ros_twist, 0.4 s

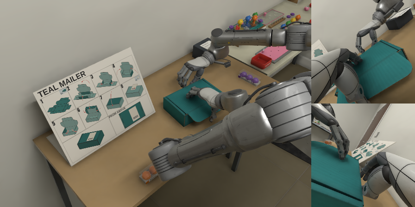R 670 -10 54, -6 53 -85, 9 85 52, 20, tips 16 32 134, 24 69 136, 7 69 135, -11 70 132. L 519 25 58, 31 2 -95, -95 -3 -31, 104, tips 8 15 129, 25 -120 131, 6 -120 131, -12 -120 128. Base. Camera -121 698 916, 61 -41 -68, -56 -83 0

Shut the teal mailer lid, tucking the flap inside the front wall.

right_twist: {linear: {x: 0.000, y: 0.000, z: 0.000}, angular: {x: 0.00, y: 0.00, z: 0.00}}
right_gripper: {position: 0.020}
right_thumb: {thumb_x: 0.000, thumb_y: 0.000, thumb_z: 0.000}
right_index: {index_x: 0.000, index_y: 0.000, index_z: 0.000}
right_middle: {middle_x: 0.000, middle_y: 0.000, middle_z: 0.000}
right_ring: {ring_x: 0.000, ring_y: 0.000, ring_z: 0.000}
left_twist: {linear: {x: 0.060, y: 0.003, z: 0.032}, angular: {x: 0.00, y: -0.06, z: 0.00}}
left_gripper: {position: 0.104}
left_thumb: {thumb_x: 0.001, thumb_y: 0.004, thumb_z: -0.001}
left_index: {index_x: 0.000, index_y: 0.000, index_z: 0.000}
left_middle: {middle_x: 0.000, middle_y: 0.000, middle_z: 0.000}
left_ring: {ring_x: 0.000, ring_y: 0.000, ring_z: 0.000}
cmd_vel: {linear: {x: 0.000, y: 0.000}, angular: {z: 0.000}}
